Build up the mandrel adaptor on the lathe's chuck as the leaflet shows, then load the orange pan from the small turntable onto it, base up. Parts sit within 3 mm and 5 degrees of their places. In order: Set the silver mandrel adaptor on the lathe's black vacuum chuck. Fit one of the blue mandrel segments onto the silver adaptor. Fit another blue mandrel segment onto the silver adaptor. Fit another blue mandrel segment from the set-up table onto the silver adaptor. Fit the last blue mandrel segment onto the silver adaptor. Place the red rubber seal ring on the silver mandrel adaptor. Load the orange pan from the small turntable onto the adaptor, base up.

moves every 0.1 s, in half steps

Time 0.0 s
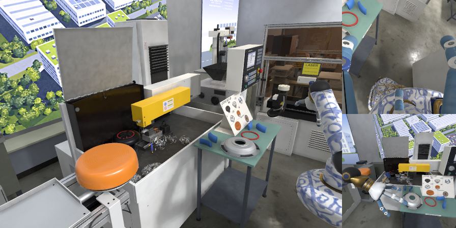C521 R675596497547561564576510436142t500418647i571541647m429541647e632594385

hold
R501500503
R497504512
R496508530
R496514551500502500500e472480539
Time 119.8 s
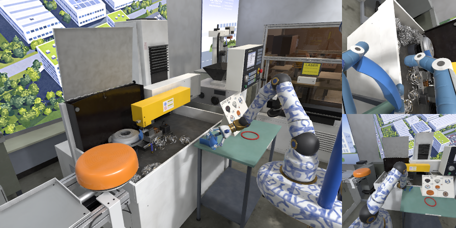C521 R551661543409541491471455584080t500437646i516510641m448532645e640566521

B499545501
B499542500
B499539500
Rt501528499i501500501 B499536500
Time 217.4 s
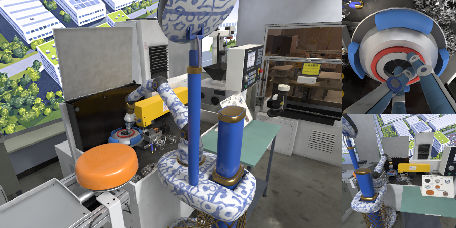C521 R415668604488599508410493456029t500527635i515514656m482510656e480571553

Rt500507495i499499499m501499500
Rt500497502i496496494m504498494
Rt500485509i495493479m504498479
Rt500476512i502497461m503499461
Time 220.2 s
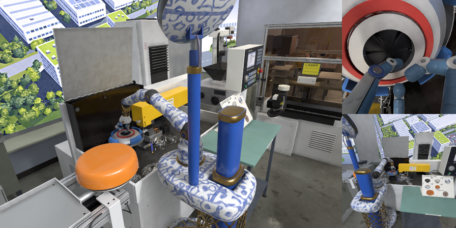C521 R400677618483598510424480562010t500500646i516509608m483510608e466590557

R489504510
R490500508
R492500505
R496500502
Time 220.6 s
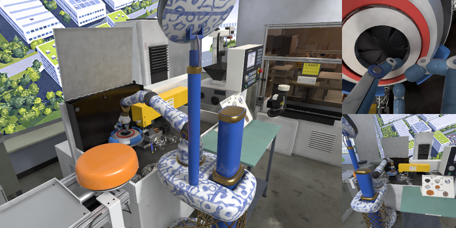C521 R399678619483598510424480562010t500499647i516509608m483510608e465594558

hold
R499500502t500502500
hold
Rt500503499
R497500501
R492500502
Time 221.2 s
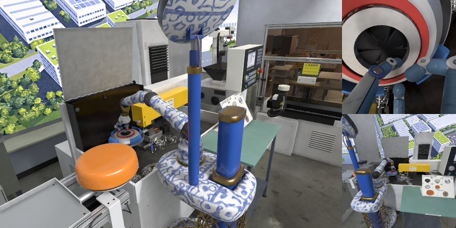C521 R398677620483598510424480562011t500498648i516509608m483510608e465594558

R489500503t500503498
Rt500504498
Rt500506497
R495502501t500507497
Rt500508496
R492502502
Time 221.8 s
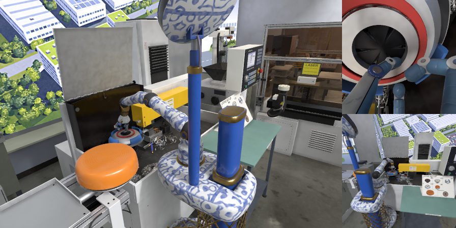C521 R398677620483598510424480562012t500497648i516509608m483510608e464596558

R490502501t500509496
R489502503t500509495
Rt500510495
Rt500511494
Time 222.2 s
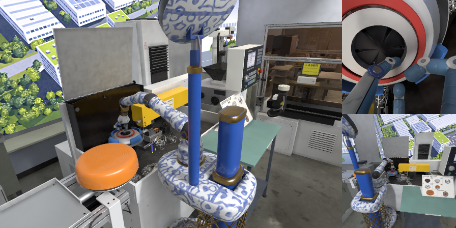C521 R397677620483598510424480562012t500496649i516509608m483510608e464597558

Rt500512494
Rt500512493
R494502503t500513493
R495502501t500513492
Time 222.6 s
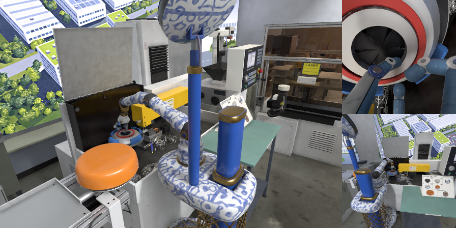C521 R397677619483598510424480562011t500497648i516509608m483510608e464597558

R498500499t500514492
R506498494
R512492491
R514482488t500510494
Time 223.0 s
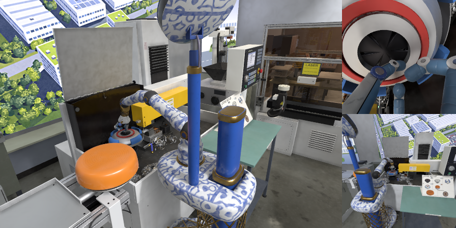C521 R399677618482598511424480562015t500508642i516509608m483510608e465592557

R519472483
R526462476499500502500t500494503
R529456471501502503500t500490506
R533460468501504503500t500491505
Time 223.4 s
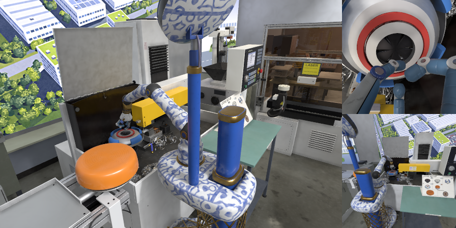C521 R404669612481597512425478562012t500503645i516509608m483510608e469580553

R532470470501504503500
R526480476501504503500t500498501
R517486482
hold
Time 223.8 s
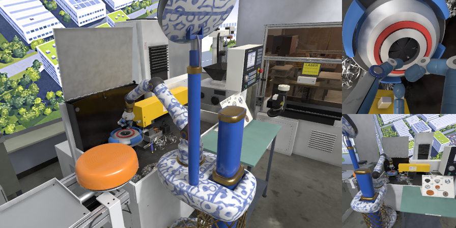C521 R409665608479597513427476564010t500500646i516509608m483510608e474570548

hold
hold
hold
Rt500498501i500501502m500500502
Rt500484506i505503515m496502515
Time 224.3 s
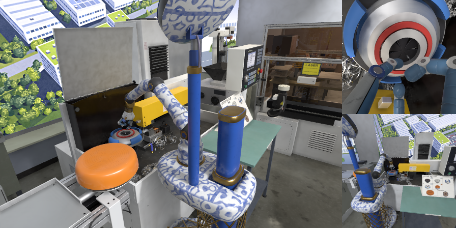C521 R409665608479597513427476564010t500500647i516509609m483510609e474570548

Rt500457509i522513534m478512534
Rt500438503i544525535m457525535
Rt500444496i545526520m456526520
Rt500460491i529517505m471517505
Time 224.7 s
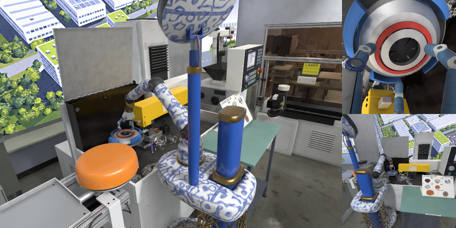C521 R409665608480597513427476564111t500438653i556532648m444532648e474570548

Ri515509498m485509498
hold
hold
R500490500
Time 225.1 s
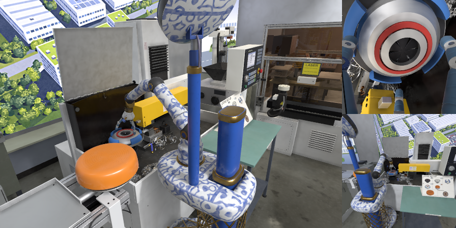C521 R409665608480597513427476564142t500418647i570541647m430541646e474570548

R500480500500502500500m499500500
R500472500498510503500
R500468500494522506500
R501470503489538510500
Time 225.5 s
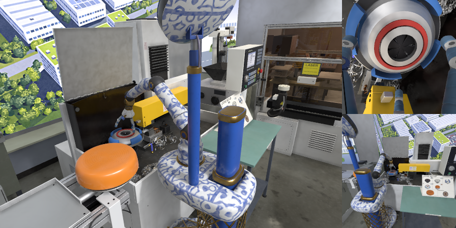C521 R409660608478597512433476570142t500418646i571541646m429541646e475568547

R499476502485550517500
R499484502483560520500
R501490503483566520500
R498492503482568522500
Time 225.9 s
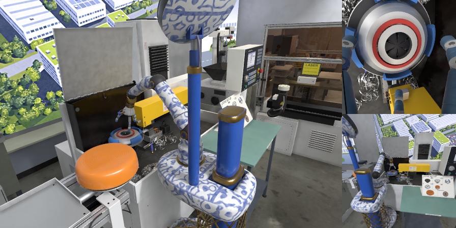C521 R409656608471595512471479594142t500418646i571541646m429541646e477565545

R499494502481568521500
R499494502481568521500
R498492503482568522500
R497492501482568522500
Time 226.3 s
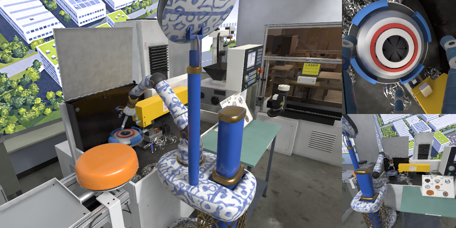C521 R408654609463592516524493597142t500418646i571541646m429541646e478563542

R499494502481568521500
R499494502481568521500
R497492501483568520500
R498494499484560519500
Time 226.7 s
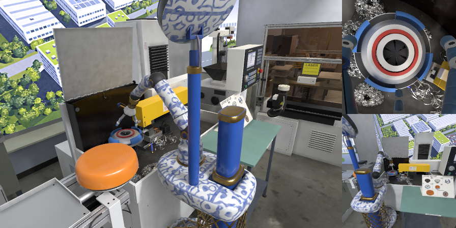C521 R407653609459588523567513573142t500418646i571541646m429541646e476561538

R497494501486552515500
R499496502491536511500
R498498499496522507500
R500498500498512503500
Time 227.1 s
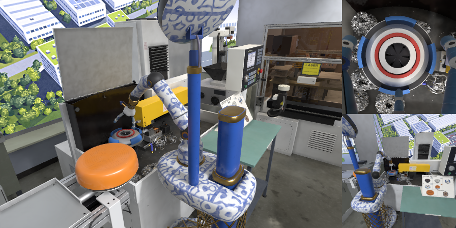C521 R407652610459587528584524549142t500418646i571541646m429541646e475560534

hold
hold
hold
Rt500506503i498499502m503498502
Rt500534510i484492507m516491507
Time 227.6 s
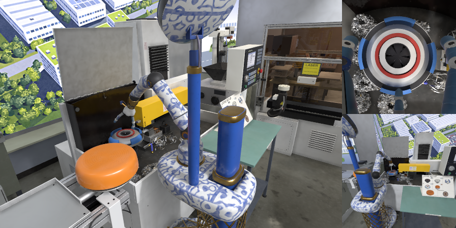C521 R407652610459587529585525547142t500422649i570541647m431540648e474560534

Rt500566508i463481510m536479510
Rt500587491i453477508m544474508
Rt500580474i458479502m540476502
Rt500548476i474487499m524485499
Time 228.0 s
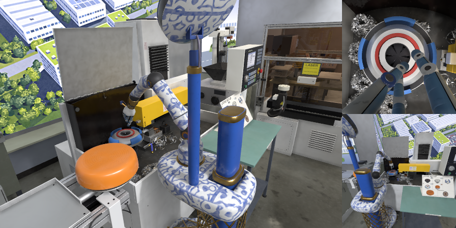C521 R407652610459587529585525547034t500521640i521517657m476513657e474560534

hold
Rt500504497i495497499m505497499
Rt500496502i493495492m506497492
Rt500479513i497495476m506498476
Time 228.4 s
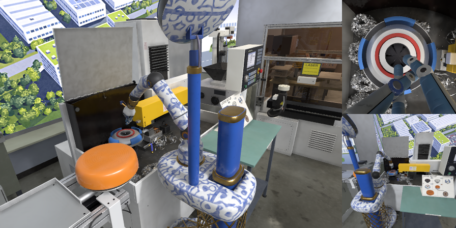C521 R407652610459587529585525547020t500528634i508509651m489506651e474560534

Rt500472514i501496460m499501460
Rt500475511i509502463m494504466
Rt500481508
Ri502504491m498504489
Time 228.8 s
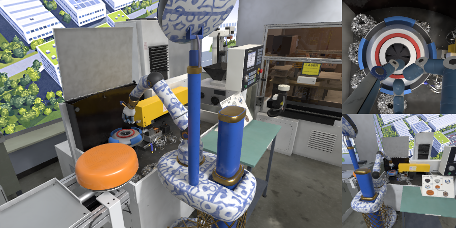C521 R407652610459587529585525547008t500502646i515508610m485508613e474560534

Rt500497500i503502497m498502495
Rm498501497
R499504502498498499500t500499501
R498514503499494497500i500500499
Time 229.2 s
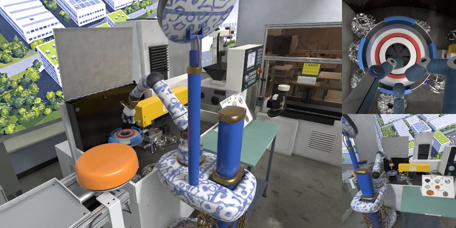C521 R407653610459587528584524548010t500500647i517510609m483509609e474560534

R493528508500486493500
R490542513499480486500
R490556517500474481500
R490564517500472481500
